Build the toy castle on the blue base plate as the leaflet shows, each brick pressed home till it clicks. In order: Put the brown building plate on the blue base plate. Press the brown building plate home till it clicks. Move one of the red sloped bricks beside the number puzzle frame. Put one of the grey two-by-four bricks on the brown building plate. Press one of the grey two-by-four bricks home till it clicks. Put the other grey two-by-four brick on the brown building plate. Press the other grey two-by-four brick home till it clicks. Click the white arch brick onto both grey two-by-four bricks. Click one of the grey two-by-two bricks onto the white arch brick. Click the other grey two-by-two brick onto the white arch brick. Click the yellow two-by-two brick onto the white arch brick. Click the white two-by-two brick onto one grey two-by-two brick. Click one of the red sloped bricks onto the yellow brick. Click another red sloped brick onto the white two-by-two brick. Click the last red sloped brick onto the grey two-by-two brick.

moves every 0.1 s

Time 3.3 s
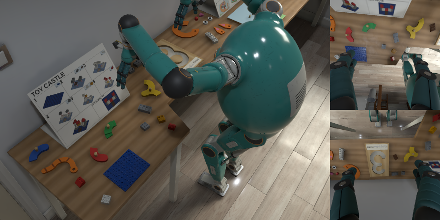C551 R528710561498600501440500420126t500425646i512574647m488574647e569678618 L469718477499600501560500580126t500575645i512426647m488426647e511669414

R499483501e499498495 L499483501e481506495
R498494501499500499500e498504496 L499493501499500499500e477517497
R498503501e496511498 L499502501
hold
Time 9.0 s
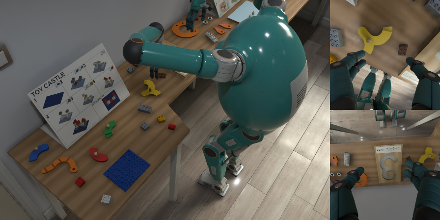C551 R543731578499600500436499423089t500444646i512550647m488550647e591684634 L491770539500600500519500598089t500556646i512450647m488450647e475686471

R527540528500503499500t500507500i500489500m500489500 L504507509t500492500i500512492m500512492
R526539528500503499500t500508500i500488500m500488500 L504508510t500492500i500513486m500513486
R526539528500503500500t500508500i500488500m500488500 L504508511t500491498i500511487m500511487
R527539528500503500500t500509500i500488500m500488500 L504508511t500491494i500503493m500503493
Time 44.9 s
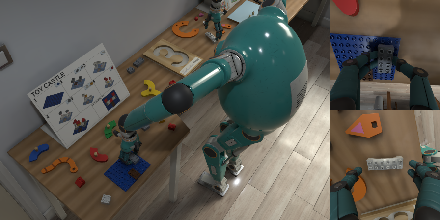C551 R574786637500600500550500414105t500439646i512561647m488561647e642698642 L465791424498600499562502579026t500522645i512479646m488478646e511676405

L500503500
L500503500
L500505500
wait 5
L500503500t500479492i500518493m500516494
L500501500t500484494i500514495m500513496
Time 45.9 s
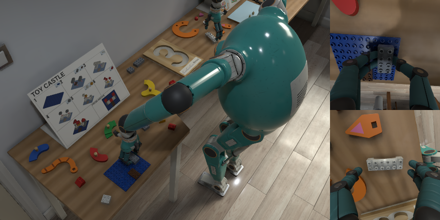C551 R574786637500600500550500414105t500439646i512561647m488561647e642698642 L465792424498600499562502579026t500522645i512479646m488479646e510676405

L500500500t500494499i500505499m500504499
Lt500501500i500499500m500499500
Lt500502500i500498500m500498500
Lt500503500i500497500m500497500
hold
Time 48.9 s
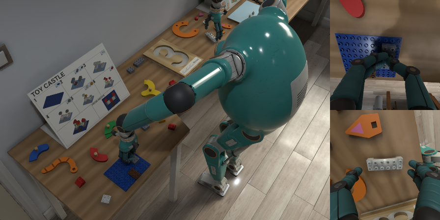C551 R574786637500600500550500414105t500439646i512561647m488561647e642698642 L464789423499600500562501579000t500506643i512498641m488492643e512675405

Li500499503m500502501
Lt500495498
Li500500503m500503501
Li500500502
Lt500495498
L504514504i500499503
Lt500496498m500502501
hold
L504513504i500498503m500501501
L504507504
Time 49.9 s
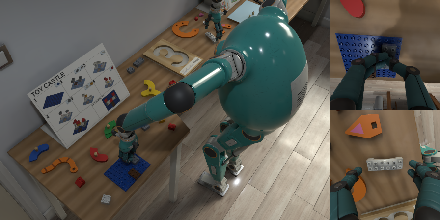C551 R574786637500600500550500414105t500439646i512561647m488561647e642698642 L464789423498600500562501579000t500505643i512499641m488492643e512675405

L504498504
L503489503i500499502
L501479503500502500500t500497499
L500470514500506500500t500504501i500495502m500496501e514493494
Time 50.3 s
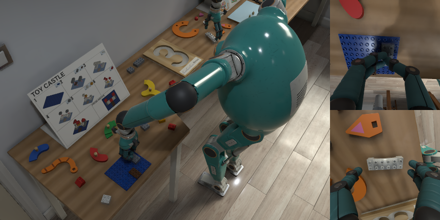C551 R573786637500600500550500414105t500439646i512561647m488561647e642698642 L465784424500600500563500578000t500504643i512496644m488493644e515673404

L500467528500509500500t500516503i500484503m500486502
L500475540500511500500t500524502i500478502m500480502
L500486547500512499500t500521501i500480501m500483501
L500494552500513499500t500512500
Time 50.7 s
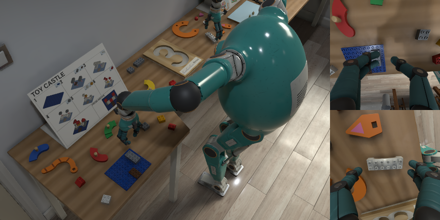C551 R574786637500600500550500414105t500439646i512561647m488561647e642698642 L465773440500600500574500567031t500525645i512478646m488476646e515673404

L500498552500513500500
L500500553500514500500
L500500554500515500500
L500500553500515500500
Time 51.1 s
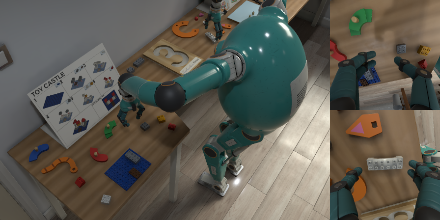C551 R574786637500600500550500414105t500439646i512561647m488561647e642698642 L465772463500600500587500550040t500529645i512472646m488472646e503679409

L501500552501515500500
L501501553501516500500
L500501552500516500500
L500500553500516500500e470517535
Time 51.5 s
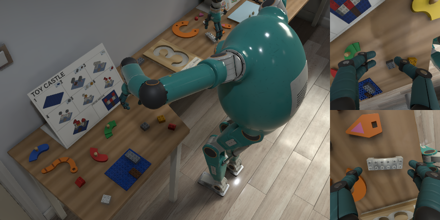C551 R574786637500600500550500414105t500439646i512561647m488561647e642698642 L465773486500600500596500529040t500529645i512472646m488472646e490688420

L500500552500516500500e473514538
L500500553500516500500e475514541
L501501553500516500500
L500500552500516501500
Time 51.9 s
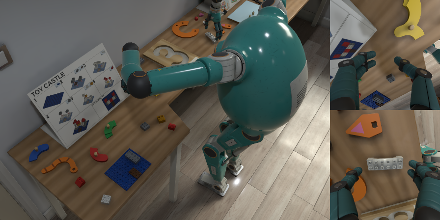C551 R573785637500600500550500414105t500439646i512561647m488561647e642698642 L465772508500600500600500505040t500529645i512472646m488472646e479694438

L500501553500516501500
L500500553501516500500
L500499553501516500500
L500500552500515501500
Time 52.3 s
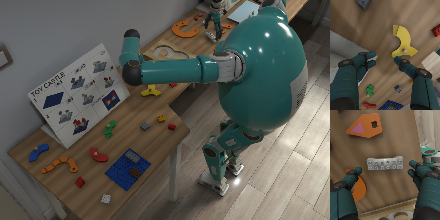C551 R574786637501600500550500414105t500439646i512561647m488561647e642698642 L465772529500600500599500484040t500529645i512472646m488472646e474700459

L500500553500515501500
L500501552500514500500
L500500552501514500500e505504551
L500501552501513501500
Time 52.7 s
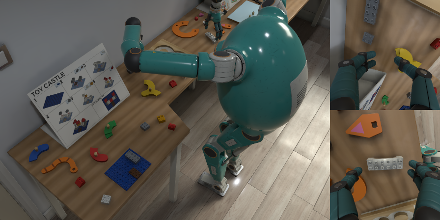C551 R574786637501600500550500414105t500439646i512561647m488561647e642698642 L465773554501600500592499460040t500529645i512472646m488472646e474703481

L500503552500513501500
L500511549500512501500
L500517544501510501500
L500522531501508501500
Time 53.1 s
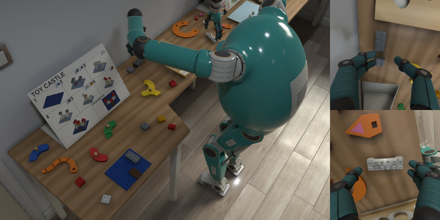C551 R574786637501600500550500414105t500439646i512561647m488561647e642698642 L466777575501600500583499445040t500529645i512472646m488472646e481707503

L499524516500506501500
L499522506500504501500
L500515502
L500508500501500500500
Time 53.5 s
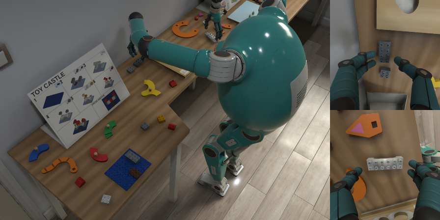C551 R574786637501600500550500414105t500439646i512561647m488561647e642698642 L465785580500600500580500440040t500529645i512472646m488472646e485712509

hold
hold
hold
hold
L500502502500499500500
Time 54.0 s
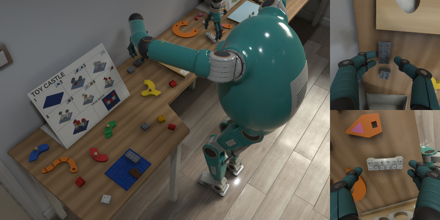C551 R574786637500600500550500414105t500439646i512561647m488561647e642698642 L466786580500600500580500440040t500529645i512472646m488472646e485713509

L500505505
L500511504
L500514501
L500515500
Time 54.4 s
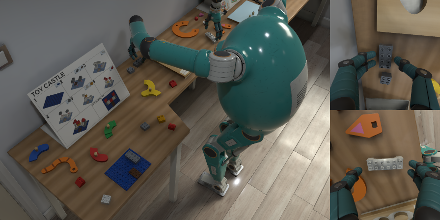C551 R574786637501600500550500414105t500439646i512561647m488561647e642698642 L466791581500600500580500440040t500529645i512472646m488472646e487715511

L500513500
L500510500
L500505500
L500502500
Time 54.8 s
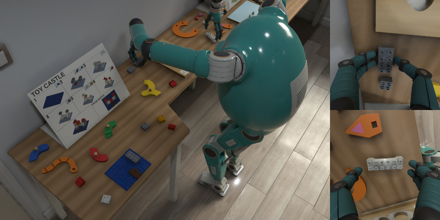C551 R574786637500600500550500414105t500439646i512561647m488561647e642698642 L465794581500600500580500441040t500529645i512472646m488472646e488718512

hold
Lt500497500i500504500m500504500
Lt500496500
Lt500496500i500505500m500504500
Lt500496500i500504500m500504500
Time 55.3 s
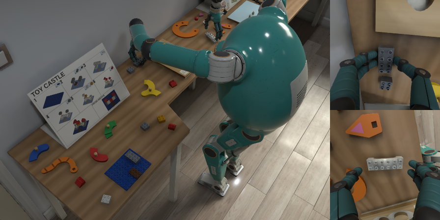C551 R574786637500600500550500414105t500439646i512561647m488561647e642698642 L465794581500600500580500441033t500526645i512475646m488475646e488718512

Lt500496500i500504500m500504500
Lt500496500i500504500m500504500
Lt500501500i500500501m500499500
Lt500494498i500504499m500504499
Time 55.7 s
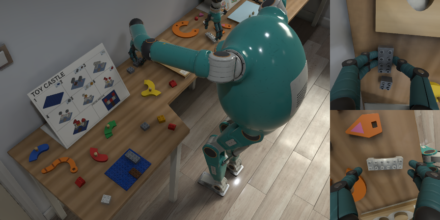C551 R574786637500600500550500414105t500439646i512561647m488561647e642698642 L465794581500600500580500441030t500524645i512477647m488477647e488718512

Lt500488496i500509497m500509497
Lt500483494i500513495m500513496
hold
Lt500484494i500513496m500513496
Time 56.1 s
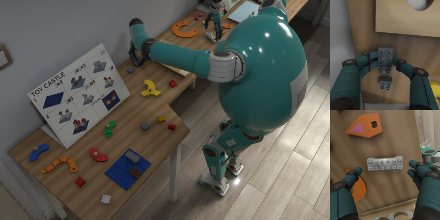C551 R574786637500600500550500414105t500439646i512561647m488561647e642698642 L465794581500600500580500441026t500522645i512479646m488479646e488718512

hold
hold
L500491500500499500500
L500481497500498500500
L501473484500495500500
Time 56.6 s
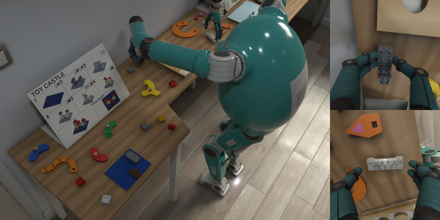C551 R574786637500600500550500414105t500439646i512561647m488561647e642698642 L465790581500600500581500442026t500522645i512479646m488479646e487715511

L502473468500492500500
L502479455500490500500
L503488448500489499500
L504496445500488499500
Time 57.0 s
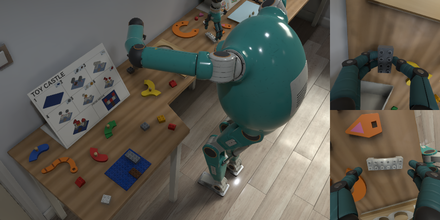C551 R574786637500600500550500414105t500439646i512561647m488561647e642698642 L466781564499600500588501453026t500522645i512479646m488479646e477708491

L504499444500487499500
L503500444500487499500
L503501445499487499500
L503501445499486499500
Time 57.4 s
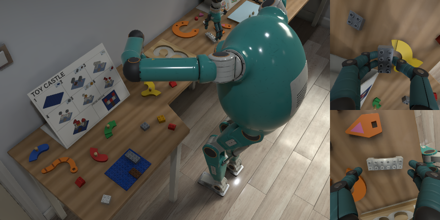C551 R574786637500600500550500414105t500439646i512561647m488561647e642698642 L468781537499600500596501473026t500522645i512479646m488479646e473705467

L503500445499486499500
L503500446500486499500
L503501445500485500500e511484453
L502501445499485500500
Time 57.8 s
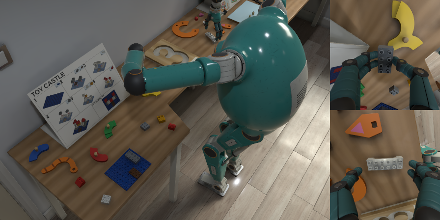C551 R574786637500600500550500414105t500439646i512561647m488561647e642698642 L469781513498600500600502495026t500522645i512479646m488479646e476700445

L501500446499485499500
L499500447500485499500
L497500446500485500500
L495500445500485500500
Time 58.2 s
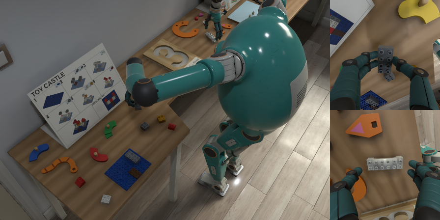C551 R574786637500600500550500414105t500439646i512561647m488561647e642698642 L468781490499600500598501517026t500522645i512479646m488479646e485693426

L494500446499485499500
L491500447499485499500
L489500447499485500500
L488500447500486500500
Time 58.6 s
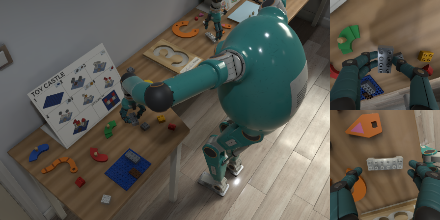C551 R574786637500600500550500414105t500439646i512561647m488561647e642698642 L465781466499600499592501539026t500522645i512479646m488479646e497685414

L488501447500486500500
L487501447499486501500
L487500447499486501500
L487500446500487500500
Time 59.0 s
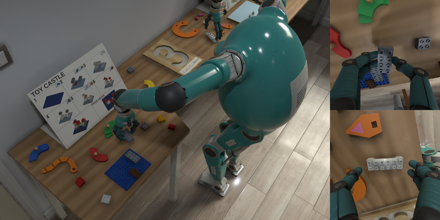C551 R574786637500600500550500414105t500439646i512561647m488561647e642698642 L459781443499600499582502557026t500522645i512479646m488479646e506678408

L487500446500487500500
L488501447499488500500
L487501447499488500500e507499495
L488503449499489500500
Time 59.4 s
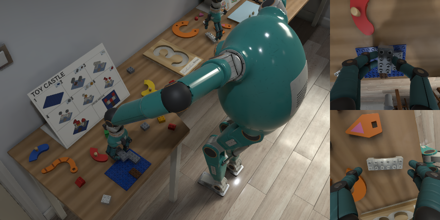C551 R574786637500600500550500414105t500439646i512561647m488561647e642698642 L454782421499600498571501571026t500522645i512479646m488479646e510676406

L488505452500490501500
L491511460499492500500
L494515473499494500500
L497516486
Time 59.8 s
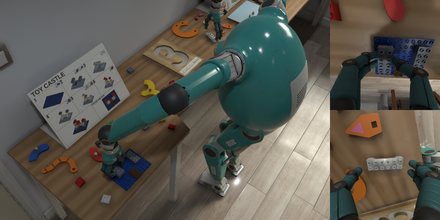C551 R574786637500600500550500414105t500439646i512561647m488561647e642698642 L451787406500600498562502578026t500522645i512479646m488479646e507678406

L499514495
L500508500
hold
L500500500
hold
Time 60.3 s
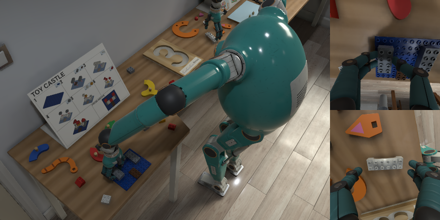C551 R574786637500600500550500414105t500439646i512561647m488561647e642698642 L450789405499600498563502578026t500522645i512479646m488479646e506680407

hold
hold
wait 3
L502501502501499500500
L503503504
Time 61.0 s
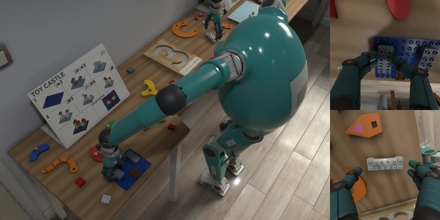C551 R574786637500600500550500414105t500439646i512561647m488561647e642698642 L451790406499600499562501579026t500522645i512479646m488479646e506680407

L502503503
L501502502
L500502500
L500502500
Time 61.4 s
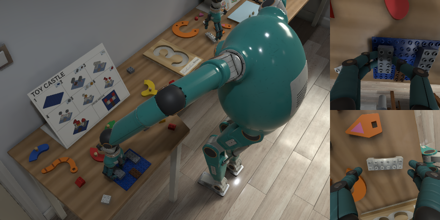C551 R574786637500600500550500414105t500439646i512561647m488561647e642698642 L451791406499600499562502579026t500522645i512479646m488479646e505681407

L500502500
L500503500
L500504499
L500505499
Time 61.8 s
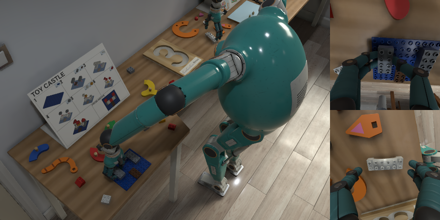C551 R574786637500600500550500414105t500439646i512561647m488561647e642698642 L451791406499600499562502579026t500522645i512479646m488479646e505681407

hold
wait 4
L500502500
L500500500
L500498500
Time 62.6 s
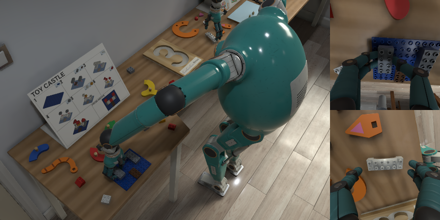C551 R574786637501600500550500414105t500439646i512561647m488561647e642698642 L451791406499600499562502579026t500522645i512479646m488479646e505681407

L500497500
hold
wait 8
L500500499
hold
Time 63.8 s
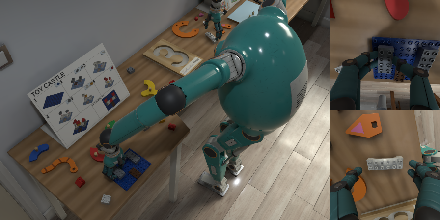C551 R574786637500600500550500414105t500439646i512561647m488561647e642698642 L451790406499600499562501579026t500522645i512479646m488479646e505680407

L500501499
L500502500
L500503500
L500503500
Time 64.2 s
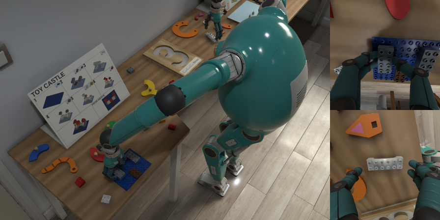C551 R574786637500600500550500414105t500439646i512561647m488561647e642698642 L451791406499600499562501579026t500522645i512479646m488479646e505681407

L500504499
L500504500
L500504500
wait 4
L500502500t500480492i500517494m500516495
L500501500t500484494i500513495m500513496
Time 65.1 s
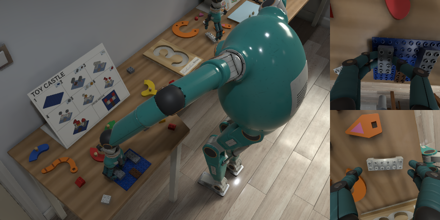C551 R574786637501600500550500414105t500439646i512561647m488561647e642698642 L451792406499600499562502579026t500522645i512479646m488479646e505681407

L500501500t500495499i500505499m500504499
L500500500t500501500i500499500m500499500
Lt500502500i500498500m500498500
Li500498500m500498500
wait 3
L500498500
L500494500
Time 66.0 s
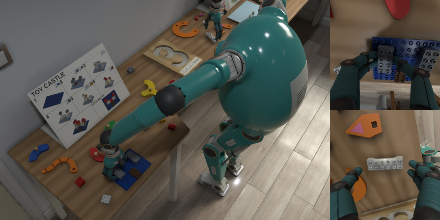C551 R574786637500600500550500414105t500439646i512561647m488561647e642698642 L451791406499600499562501579031t500525645i512476646m488476646e505681407

L500490500
L500488500
L500489500t500497501i500503501m500503501
L500493498501500500500i500504501m500504501
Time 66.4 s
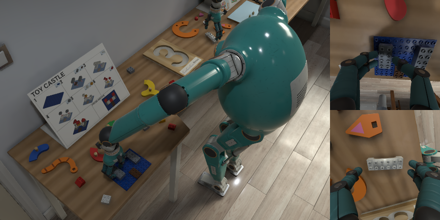C551 R574786637500600500550500414105t500439646i512561647m488561647e642698642 L451787406499600499562502579030t500524645i512477646m488477646e507679406

L500496497502500500500t500496500i500505500
Lt500495500i500506500m500505500
Lt500495500i500506500m500506500
Lt500495500i500506500m500506500
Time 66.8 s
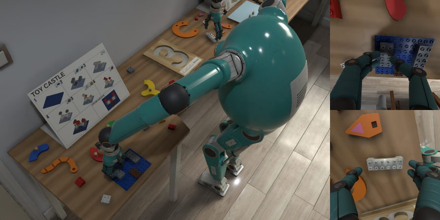C551 R574786637500600500550500414105t500439646i512561647m488561647e642698642 L451786405499600500562500579019t500519645i512483647m488482647e508678406

Lt500495500i500506500m500506500
Lt500495500i500506500m500506500
L501500500t500495500
Lt500497499i500503499m500503499
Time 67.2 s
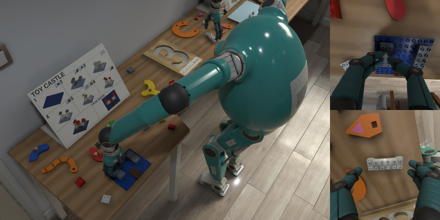C551 R574786637500600500550500414105t500439646i512561647m488561647e642698642 L451786406499600500562500579007t500513645i512489647m488489647e508678406

L500501500t500493497i500507497m500507497
L500503500t500499501i500500499m500501500
L500506500t500500501i500499500
L500507500i500497501
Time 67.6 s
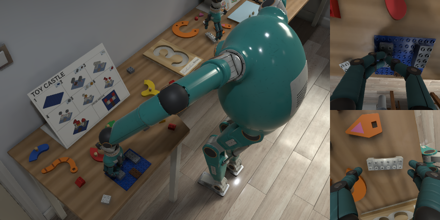C551 R574786637500600500550500414105t500439646i512561647m488561647e642698642 L451786406499600500562500579000t500509645i512492646m488492646e508678406

L500510500t500502501
L500513500500500499500m500498501
L500516500i500499501m500497501
L500516500t500503501
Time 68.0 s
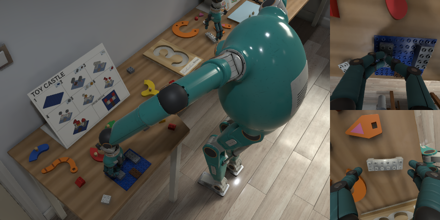C551 R574786637500600500550500414105t500439646i512561647m488561647e642698642 L451787406499600500562500579000t500509644i512491646m488492646e507679407

L500518500t500503502
Lt500501501i500499501m500499501
Lt500497500i500502500m500502500
Lt500493498i500505499m500504499
Lt500491497i500506498m500506498
